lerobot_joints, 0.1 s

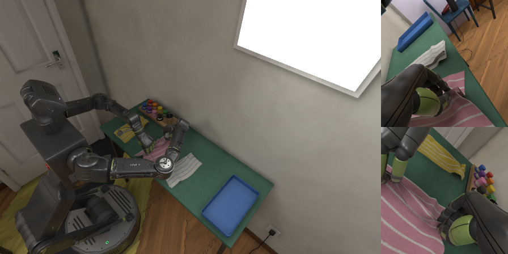R joints 74 41 -75 74 110 -73 -64, 532 -179 52, 0 0 -100, -1 100 0, 0, tips 17 43 122, 21 57 126, 4 50 125, -12 48 121, -28 50 109. L joints 74 7 -83 97 74 -58 -1, 367 -160 56, 1 -2 -100, -2 100 -2, 0, tips 19 -51 120, 22 -63 127, 4 -51 124, -12 -50 121, -28 -52 109. Torso joints 334. Base. Camera -48 -836 1076, 53 44 -72, 67 -74 5
{"right_j1.pos": 74.0, "right_j2.pos": 41.1, "right_j3.pos": -74.5, "right_j4.pos": 73.6, "right_j5.pos": 109.7, "right_j6.pos": -73.3, "right_j7.pos": -64.4, "right_grip.pos": 0, "right_thumb_x.pos": 16.9, "right_thumb_y.pos": 43.4, "right_thumb_z.pos": 122.1, "right_index_x.pos": 21.5, "right_index_y.pos": 57.1, "right_index_z.pos": 125.5, "right_middle_x.pos": 4.0, "right_middle_y.pos": 50.1, "right_middle_z.pos": 125.3, "right_ring_x.pos": -12.2, "right_ring_y.pos": 47.7, "right_ring_z.pos": 121.3, "right_little_x.pos": -27.6, "right_little_y.pos": 49.6, "right_little_z.pos": 109.3, "left_j1.pos": 73.5, "left_j2.pos": 7.4, "left_j3.pos": -83.4, "left_j4.pos": 96.8, "left_j5.pos": 74.5, "left_j6.pos": -58.1, "left_j7.pos": -1.3, "left_grip.pos": 0, "left_thumb_x.pos": 19.0, "left_thumb_y.pos": -51.2, "left_thumb_z.pos": 119.7, "left_index_x.pos": 21.7, "left_index_y.pos": -62.8, "left_index_z.pos": 127.0, "left_middle_x.pos": 4.3, "left_middle_y.pos": -51.4, "left_middle_z.pos": 124.4, "left_ring_x.pos": -12.2, "left_ring_y.pos": -50.4, "left_ring_z.pos": 121.2, "left_little_x.pos": -27.8, "left_little_y.pos": -51.7, "left_little_z.pos": 109.4, "t1.pos": 334.4, "forward.pos": 0.0, "left.pos": 0.0, "turn_left.pos": 0.0}

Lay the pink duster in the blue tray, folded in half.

{"right_j1.pos": 74.3, "right_j2.pos": 41.1, "right_j3.pos": -74.4, "right_j4.pos": 73.7, "right_j5.pos": 109.7, "right_j6.pos": -73.6, "right_j7.pos": -64.1, "right_grip.pos": 0, "right_thumb_x.pos": 17.6, "right_thumb_y.pos": 56.6, "right_thumb_z.pos": 116.6, "right_index_x.pos": 20.4, "right_index_y.pos": 45.5, "right_index_z.pos": 121.1, "right_middle_x.pos": 4.6, "right_middle_y.pos": 43.5, "right_middle_z.pos": 122.0, "right_ring_x.pos": -12.2, "right_ring_y.pos": 47.2, "right_ring_z.pos": 121.3, "right_little_x.pos": -27.3, "right_little_y.pos": 50.3, "right_little_z.pos": 109.3, "left_j1.pos": 73.7, "left_j2.pos": 7.4, "left_j3.pos": -83.2, "left_j4.pos": 97.0, "left_j5.pos": 74.6, "left_j6.pos": -58.3, "left_j7.pos": -1.1, "left_grip.pos": 0, "left_thumb_x.pos": 17.1, "left_thumb_y.pos": -58.9, "left_thumb_z.pos": 116.1, "left_index_x.pos": 20.3, "left_index_y.pos": -45.4, "left_index_z.pos": 120.9, "left_middle_x.pos": 4.6, "left_middle_y.pos": -47.6, "left_middle_z.pos": 122.4, "left_ring_x.pos": -12.2, "left_ring_y.pos": -50.2, "left_ring_z.pos": 121.1, "left_little_x.pos": -27.7, "left_little_y.pos": -51.7, "left_little_z.pos": 109.4, "t1.pos": 334.4, "forward.pos": -0.1, "left.pos": -0.1, "turn_left.pos": 0.0}
